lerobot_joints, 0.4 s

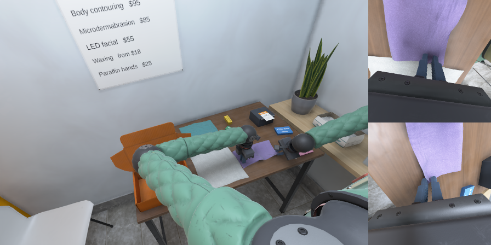R joints 60 66 -106 131 16 -66 5, 539 -313 26, 50 -6 -87, 86 -10 50, 10. L joints 67 19 -101 104 63 -79 -7, 589 -106 21, 0 0 -100, -99 12 0, 11. Torso joints 811. Base. Camera 100 354 856, 74 -22 -64, -38 -92 -12
{"right_j1.pos": 59.9, "right_j2.pos": 66.4, "right_j3.pos": -106.4, "right_j4.pos": 130.5, "right_j5.pos": 16.4, "right_j6.pos": -66.2, "right_j7.pos": 4.9, "right_grip.pos": 9, "left_j1.pos": 66.8, "left_j2.pos": 18.9, "left_j3.pos": -100.7, "left_j4.pos": 104.2, "left_j5.pos": 63.2, "left_j6.pos": -78.6, "left_j7.pos": -6.6, "left_grip.pos": 10, "t1.pos": 811.4, "forward.pos": 0.0, "left.pos": 0.0, "turn_left.pos": 0.0}

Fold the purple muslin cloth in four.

{"right_j1.pos": 61.0, "right_j2.pos": 66.6, "right_j3.pos": -106.3, "right_j4.pos": 130.9, "right_j5.pos": 21.3, "right_j6.pos": -66.2, "right_j7.pos": 2.8, "right_grip.pos": 22, "left_j1.pos": 67.2, "left_j2.pos": 19.0, "left_j3.pos": -101.4, "left_j4.pos": 104.9, "left_j5.pos": 63.0, "left_j6.pos": -78.0, "left_j7.pos": -5.8, "left_grip.pos": 30, "t1.pos": 811.0, "forward.pos": 0.0, "left.pos": 0.1, "turn_left.pos": 0.0}
